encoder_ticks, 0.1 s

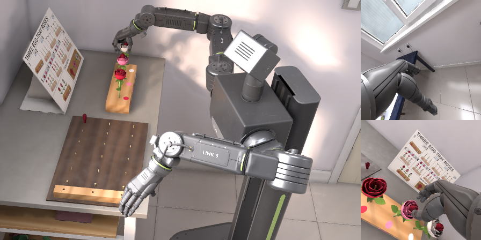R joints 81 115 -81 95 92 -54 3, 326 -653 218, 0 0 -100, 93 -38 0, 27, tips 13 20 104, 20 59 105, 5 59 106, -9 34 55, -18 33 50. L joints -18 131 32 118 93 -65 73, 483 272 353, 0 0 -100, -94 -34 0, 81, tips 13 10 103, 18 -89 104, 3 -90 105, -11 -90 102, -24 -88 86. Torso joints 688. Base. Camera 726 1116 1402, -28 -71 -65, -95 29 10
2969,3358,1132,3125,3100,1434,2077,27,13,20,104,20,59,105,5,59,106,-9,34,55,-18,33,50,1849,3541,2416,3390,3105,1306,2884,81,13,10,103,18,-89,104,3,-90,105,-11,-90,102,-24,-88,86,688,0,0,2048

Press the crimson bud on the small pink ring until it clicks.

2966,3327,1143,3091,3098,1426,2074,28,13,19,104,20,59,105,5,59,106,-9,34,55,-18,33,50,1848,3541,2416,3390,3105,1306,2884,81,13,10,103,18,-89,104,3,-90,105,-11,-90,102,-24,-88,86,688,0,0,2048
